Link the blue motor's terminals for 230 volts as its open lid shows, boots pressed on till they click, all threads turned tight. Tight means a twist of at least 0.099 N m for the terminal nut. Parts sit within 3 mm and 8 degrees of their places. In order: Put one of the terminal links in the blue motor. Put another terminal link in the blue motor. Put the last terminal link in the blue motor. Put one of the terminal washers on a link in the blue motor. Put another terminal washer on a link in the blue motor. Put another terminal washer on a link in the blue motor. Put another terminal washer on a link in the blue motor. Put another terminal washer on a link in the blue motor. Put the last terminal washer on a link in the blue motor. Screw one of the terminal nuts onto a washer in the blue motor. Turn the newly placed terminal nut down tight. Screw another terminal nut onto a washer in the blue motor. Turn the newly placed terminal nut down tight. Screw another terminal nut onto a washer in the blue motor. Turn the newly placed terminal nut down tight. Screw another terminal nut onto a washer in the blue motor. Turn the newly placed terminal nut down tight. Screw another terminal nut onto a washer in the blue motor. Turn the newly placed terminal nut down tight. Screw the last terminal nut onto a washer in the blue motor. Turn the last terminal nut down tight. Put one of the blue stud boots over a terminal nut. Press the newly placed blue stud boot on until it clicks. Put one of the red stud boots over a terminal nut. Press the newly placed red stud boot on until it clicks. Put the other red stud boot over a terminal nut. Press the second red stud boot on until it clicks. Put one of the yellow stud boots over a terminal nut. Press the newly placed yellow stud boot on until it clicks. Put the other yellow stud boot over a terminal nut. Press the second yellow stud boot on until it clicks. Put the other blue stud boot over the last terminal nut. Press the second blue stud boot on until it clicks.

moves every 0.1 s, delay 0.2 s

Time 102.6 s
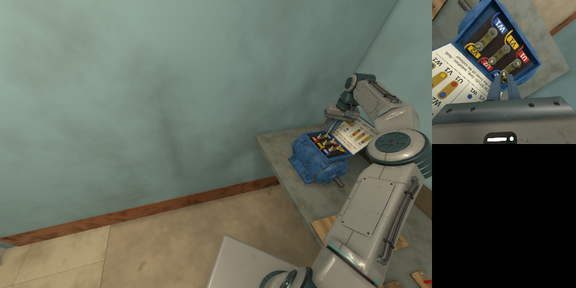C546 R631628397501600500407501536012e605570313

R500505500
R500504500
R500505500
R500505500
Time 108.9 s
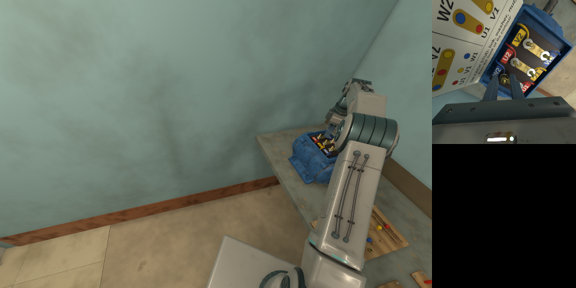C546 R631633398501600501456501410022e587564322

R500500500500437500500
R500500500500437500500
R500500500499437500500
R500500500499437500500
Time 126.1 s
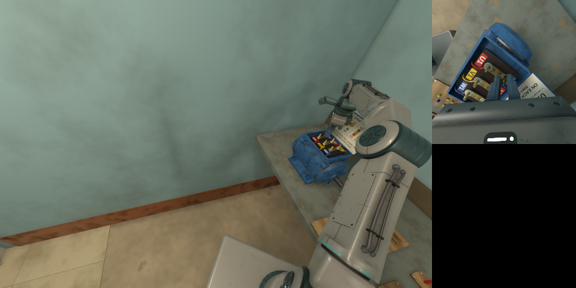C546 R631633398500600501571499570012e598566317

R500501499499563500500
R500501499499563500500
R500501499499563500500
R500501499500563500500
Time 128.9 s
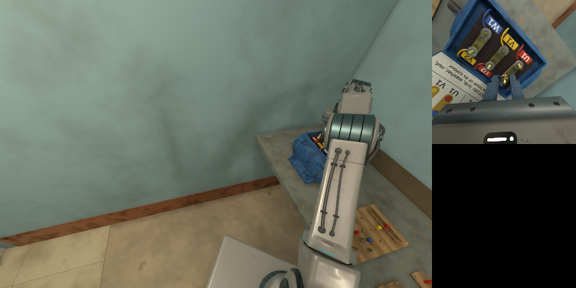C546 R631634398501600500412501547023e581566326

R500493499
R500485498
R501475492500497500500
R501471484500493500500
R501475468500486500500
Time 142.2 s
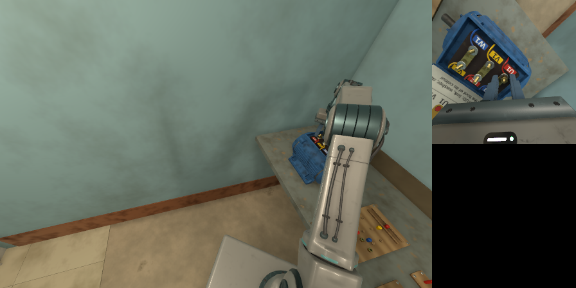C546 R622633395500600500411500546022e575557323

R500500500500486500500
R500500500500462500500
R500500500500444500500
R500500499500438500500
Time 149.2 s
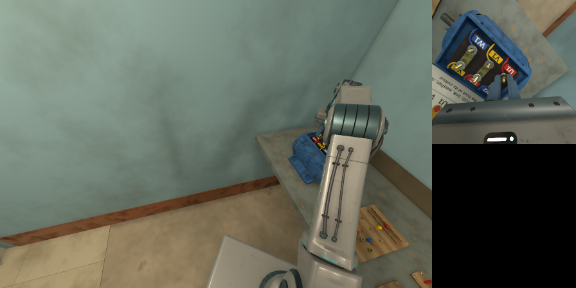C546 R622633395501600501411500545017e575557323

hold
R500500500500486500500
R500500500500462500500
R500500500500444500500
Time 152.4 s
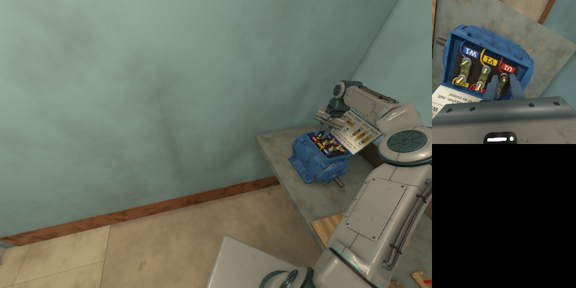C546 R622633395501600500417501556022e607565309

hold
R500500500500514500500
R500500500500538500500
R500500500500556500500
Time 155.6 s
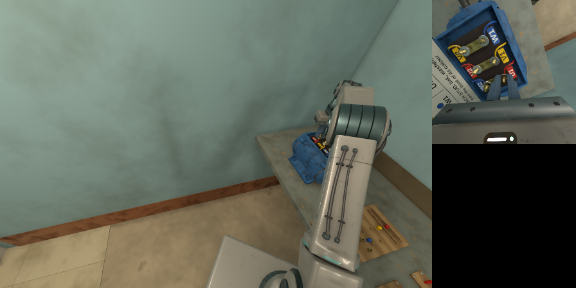C546 R622633395500600501406500533012e576557322

hold
hold
R501501499499500500510
hold
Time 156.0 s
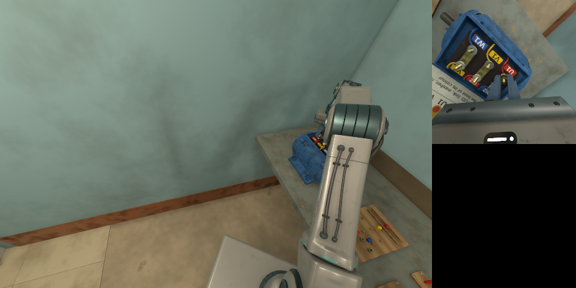C546 R622633395501600501411500545012e575557323

hold
hold
R500500500500486500500
R500500500500463500500
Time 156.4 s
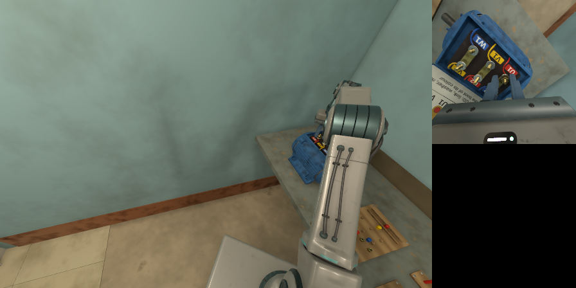C546 R622634395501600500411501545022e575557323

R500499500500445500500
R499499500500438500500
R500500500500436501500
R500500500500436501500
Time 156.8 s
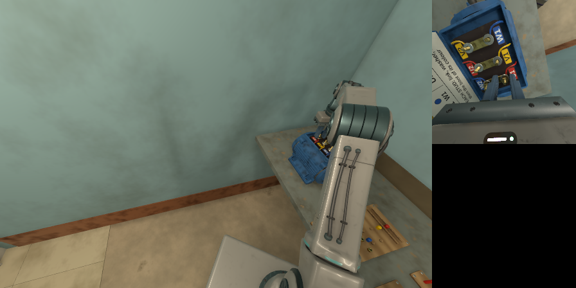C546 R622633395501600500402501481022e578556321

R501500500500437500500
R500500500500437500500
R499500500500437500500
R500500500500437500500
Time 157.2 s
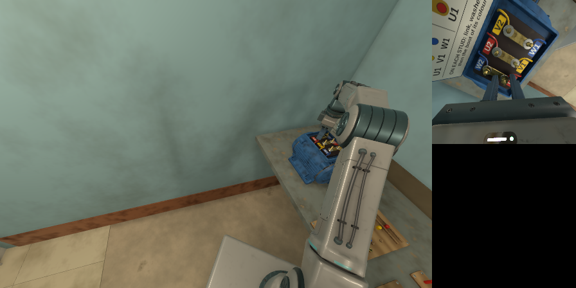C546 R622634395501600500465501406022e583556319

R500500500500437500500e515502493
R500500500499436500500
R500500500500437500500
R500500500500437500500
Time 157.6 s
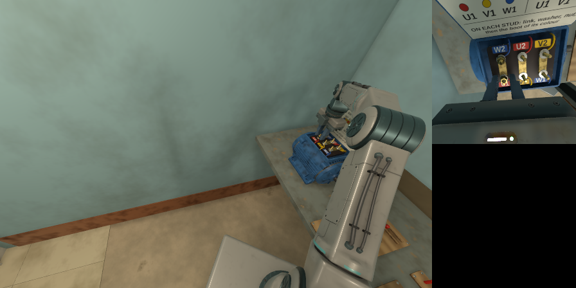C546 R622633395501600500551500414022e588556316

R500500499500437500500
R500500500499437500500
R499500500499437500500
R500499500500437500500
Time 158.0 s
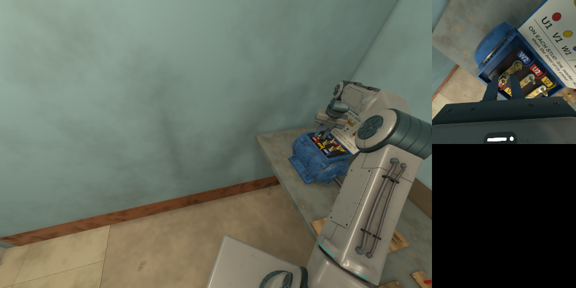C546 R622634395501600500597499475022e592557314

R500499500500437500500
R500500500500436500500
R500501500500436500500e514507495
R500500500500437500500
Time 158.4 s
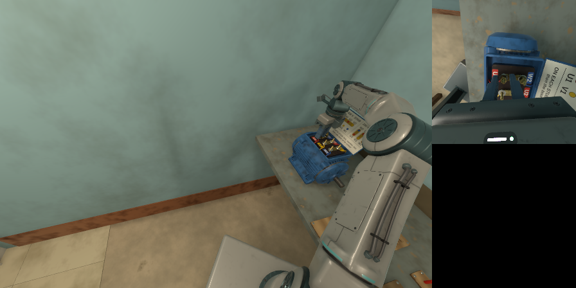C546 R622633395501600500572499569022e597559312

R501499499500437500500
R500500500500437500500
R499501500500437500500
R500500500500437500500
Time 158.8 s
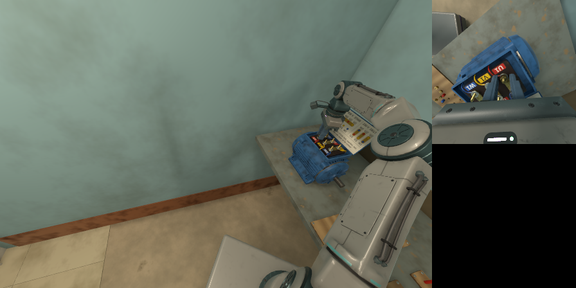C546 R622633395501600500502500600022e602561310

R499499500500437500500
R500500500500437500500
R500500500500450500478e510508498
R500500500500474500500
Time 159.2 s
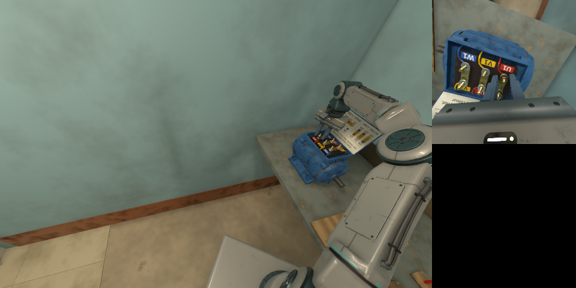C546 R622633395501600500424500564022e605564309

hold
hold
R500500500500514500500
R500500500500537500500
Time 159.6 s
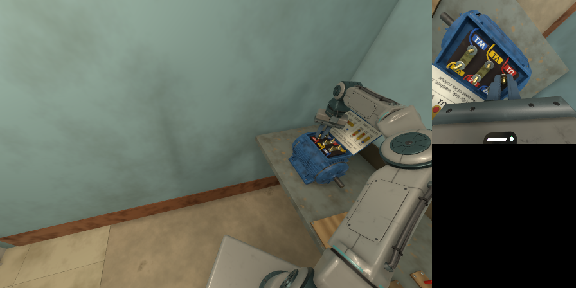C546 R622634395501600500411500545013e607566309

R500500500500555500500
R500500500500562500500
R500500500500563500500
R500500500500563500500
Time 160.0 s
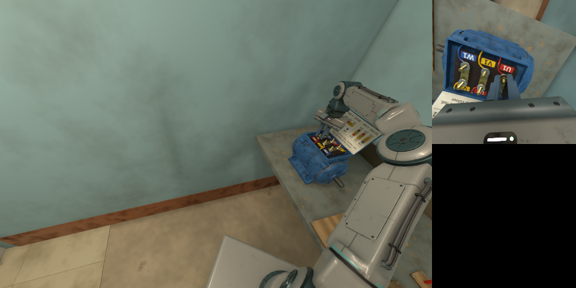C546 R622634395500600500468500595012e604563310

R500500500500563500500e491495503
R500500500500563500500
R501500500500563500500
R501500500500563500500
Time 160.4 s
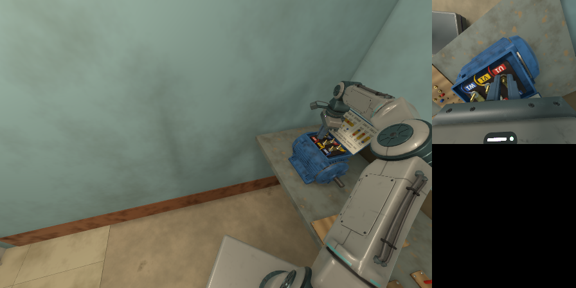C546 R622633395500600501544499590012e600560311

R501501500500563500500
R501501500500563500500
R501501500499563500500
R501501500499563500500e491498505
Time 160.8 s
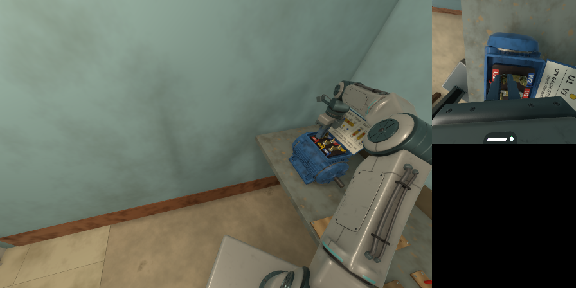C546 R622633395500600501598499522012e595558313

R501501500500563500500
R501501500500563499500
R501501500500563499500
R501501500500563500500
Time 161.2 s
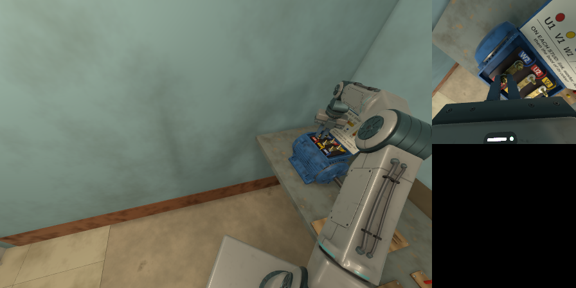C546 R622634395500600500578500438012e591557315

R501501500500563500500
R501501500500563500500
R501501500500563499500
R501501500500563499500
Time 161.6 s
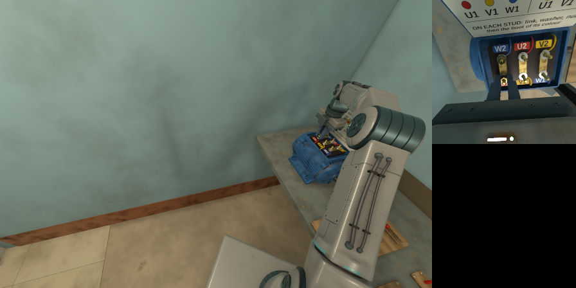C546 R622634395500600500500500400012e586556317

R502501500500563500500e491501505
R502501500500563500500
R502501499500563500500
R501501499500563499500
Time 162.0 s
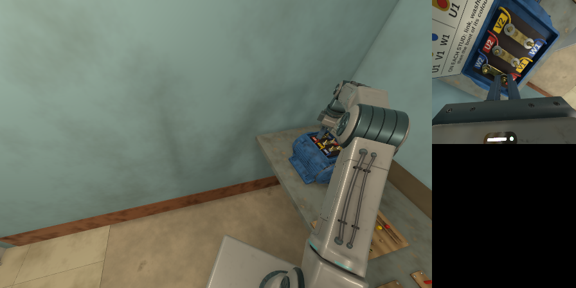C546 R622633395500600501422500437012e581556320

R501501499499563499500
R501501499499563500500
R501501499500550500500
R501501499500526499500
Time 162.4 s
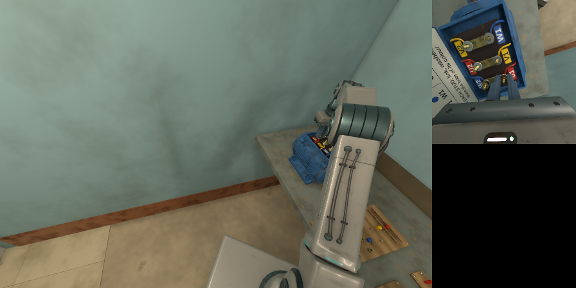C546 R622634395500600500402500521012e576557322

hold
hold
R501501499499500500510
hold
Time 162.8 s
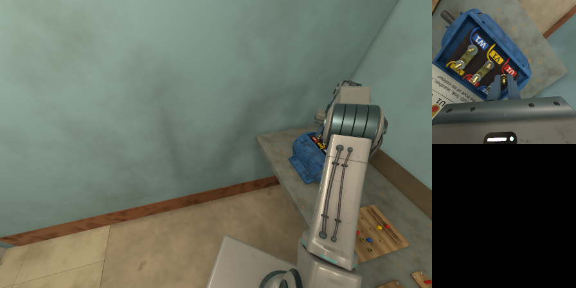C546 R622634395501600501410500543013e575557323

R500500500500500500500
hold
hold
R499500501
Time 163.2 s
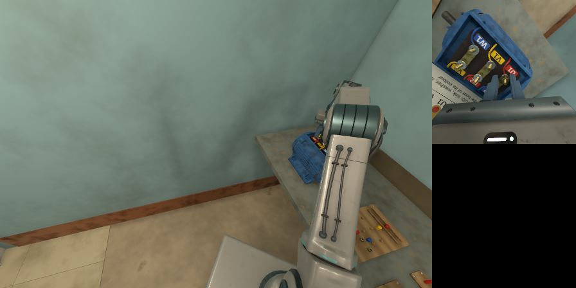C546 R622634395501600500410500543023e575557323

hold
R499499500
R500493500
R501485498
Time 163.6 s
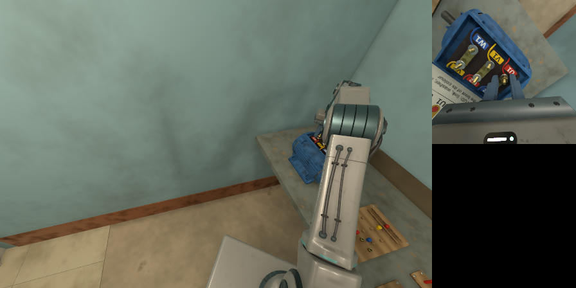C546 R622633395501600500410500543023e575557323

R503476492500497500500
R505472482500493500500
R508476467500487500500
R511484454500481500500e502465466
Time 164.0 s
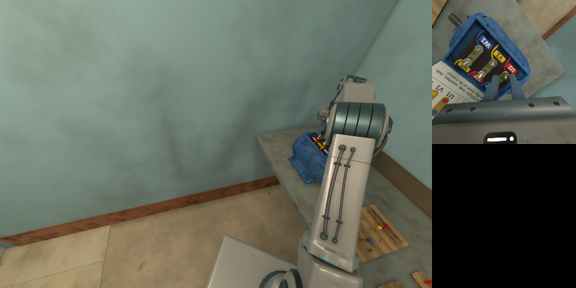C546 R623625392501600500408501539023e574553319

R512494446500474500500
R513500445499469500500
R512506445499464500500
R512509446499460501500
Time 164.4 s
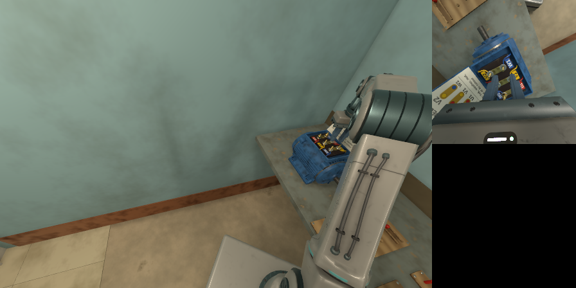C546 R628622369501600500400501499023e575539305

R513512446500455501500
R513515447500452500500
R512517448500450500500
R512519448499449500500
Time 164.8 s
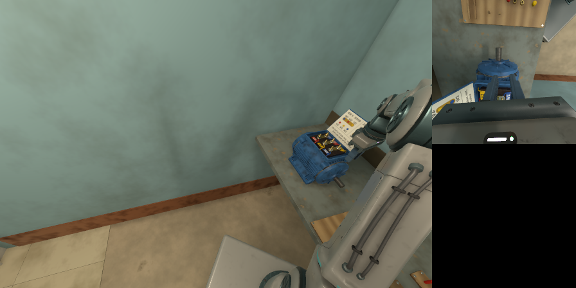C546 R633627349501600501416501447023e578531291

R513521449499447500500
R512522450500446500500
R511524451500447501500
R511526452500448500500
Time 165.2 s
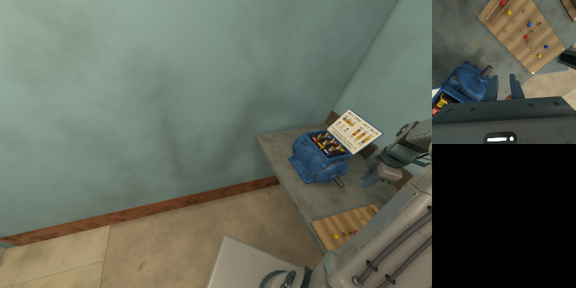C546 R638635328501600501474501403023e582528280

R511529453500449500500
R510531455500450500500e523505478
R510534457499453500500
R510537459500457500500
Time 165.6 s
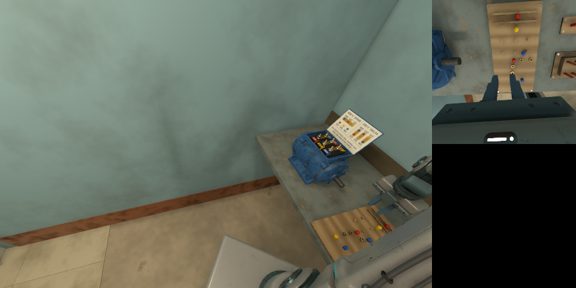C546 R643647309500600501544501410023e590529272

R508540464500461500500
R507542468500465500500
R505541477500471500500
R503536485500477500500
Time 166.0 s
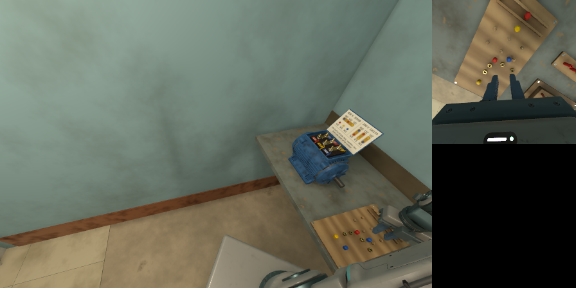C546 R646663294500600500586500448023e602534265

R501527492500483499500
R501518497500489499500
R500509499
R500503500
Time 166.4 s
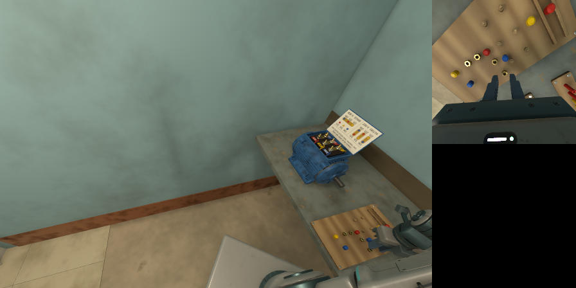C546 R647675289500600500596500472023e611541264

R500500500500500500500
hold
hold
R500504500
R500509500
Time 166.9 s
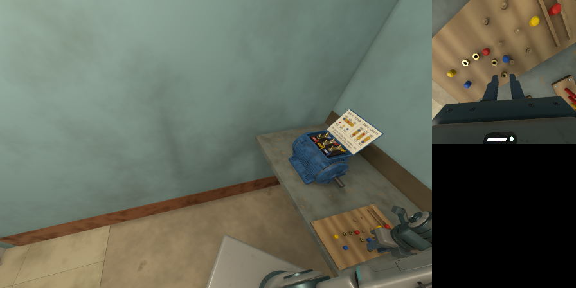C546 R647676289500600500596500474023e611541264

R500512500
R500511500
R500508500
R500506500
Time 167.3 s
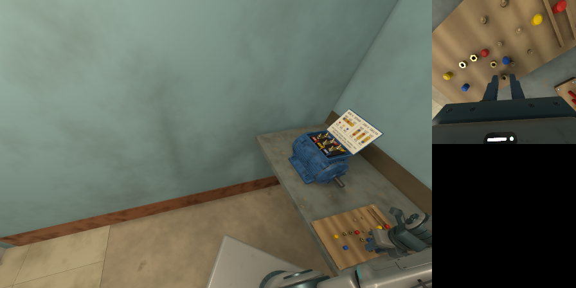C546 R647680289500600500596500473023e614544265

hold
R500501500
hold
R500500500500500500477
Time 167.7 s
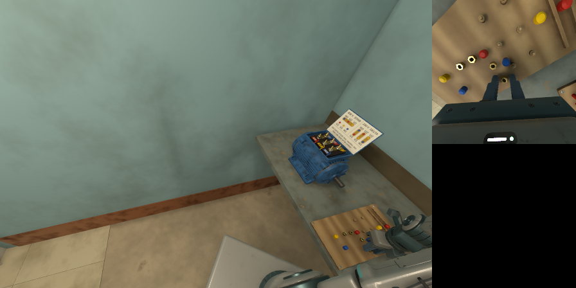C546 R648682289500600500596500473023e615545266

hold
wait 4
R500493500
R500484502
R499473506
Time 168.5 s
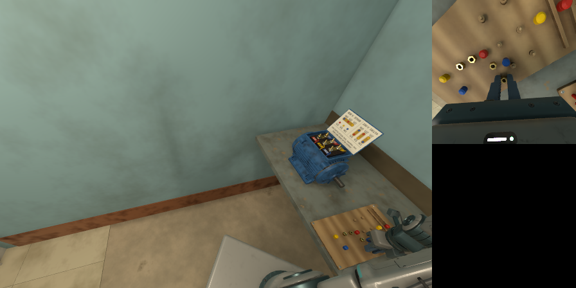C546 R647682289500600500596500473012e614545266

R499464512
R498458520500496500500
R497455527500491500500
R496456533500484501500
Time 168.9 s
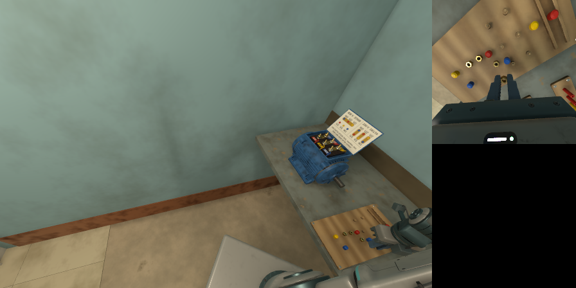C546 R647670293500600500596500474012e606537264

R495459537500477501500
R495463541500469500500
R495465543500462500500
R495467545500457500500
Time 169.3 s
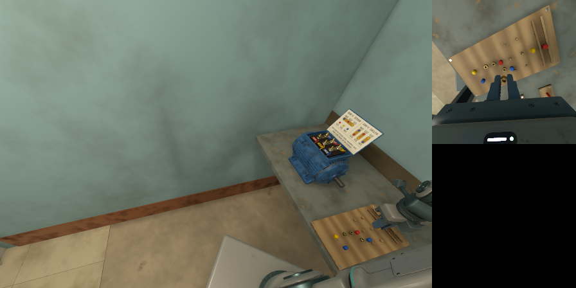C546 R645652307500600500600500500012e599532264

R494469546500453500500
R494472547501449500500e509507505
R494473548501446500500e513510506
R494476549501444500500
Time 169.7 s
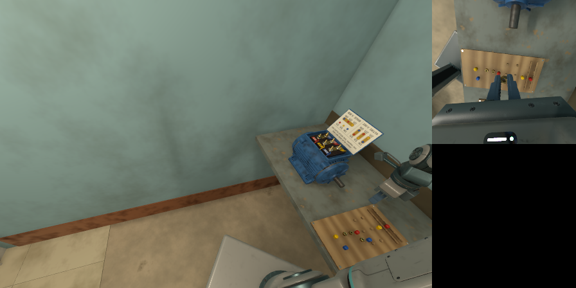C546 R643639325500600499581500559012e599533267

R494477551501443500500
R493480552500444500500
R494482552500445499500
R493485553501447500500
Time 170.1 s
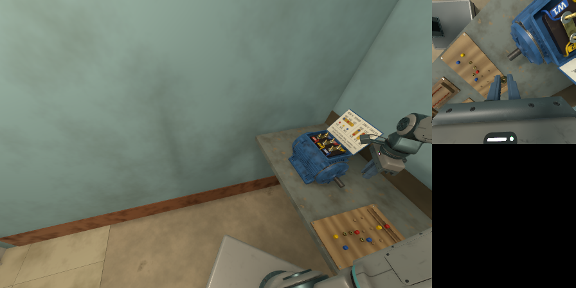C546 R640628346500600500514500599012e606539273

R493487554501450500500
R493492553500454500500
R493497552500458499500
R493504546501465500500
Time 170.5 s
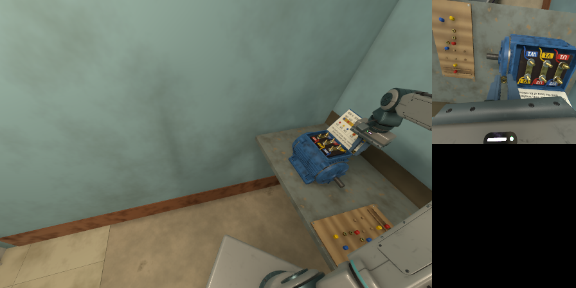C546 R637622367500600500444500583012e611551287

R495508537501472500500
R497511525500480500500
R498510516500487499500
R499506507500493499500
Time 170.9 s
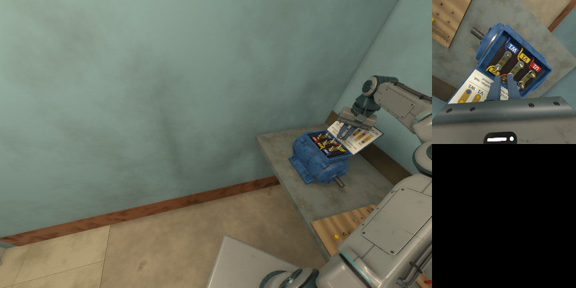C546 R635624385500600500412500548012e611562301

R500501502501498500500
hold
hold
R499502500
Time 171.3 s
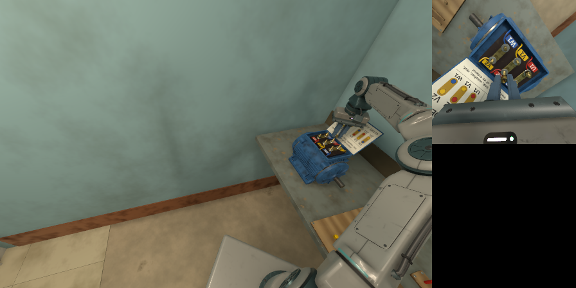C546 R634626388501600500409500541012e611564303

R499504500
R500505500
R500505500
R500505500
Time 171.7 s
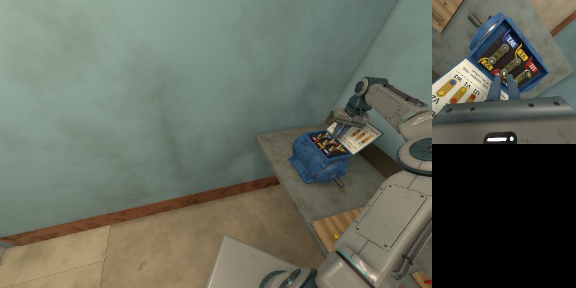C546 R634627388500600500409500541012e611564303

R500505500
R500505500
R500505500
R500505499
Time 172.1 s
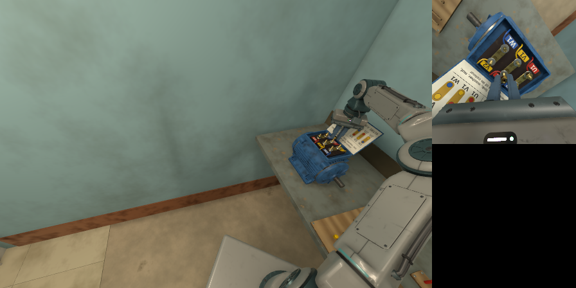C546 R634629388500600500409500541012e612565303

R500505499
R500505500
R500505500
R500504500
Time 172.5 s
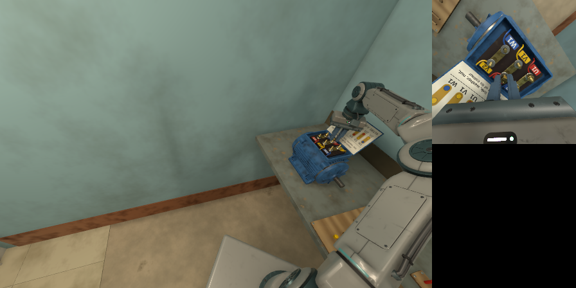C546 R634631388500600500409500541012e612565303

hold
R501501500
hold
hold
R501500500500523500500e499499500
